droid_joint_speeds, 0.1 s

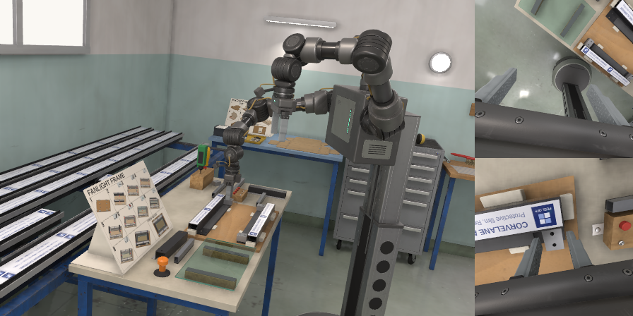R joints 78 23 -112 80 -62 -7 -14, 540 -219 876, 0 0 -100, -33 -95 0, 39. L joints 144 39 -134 102 -78 38 141, 488 368 1310, 0 0 -100, 0 -100 0, 110. Torso joints 876. Base. Camera 834 1790 1593, -15 -96 -25, -99 13 11

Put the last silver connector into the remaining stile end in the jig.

[0.27, 0.28, -0.02, 0.36, -0.08, 0.13, -0.55, 0.64, 0.00, -0.01, 0.01, 0.00, 0.00, 0.00, 0.01, 0.00, -0.001, 0.000, 0.000, 0.00]
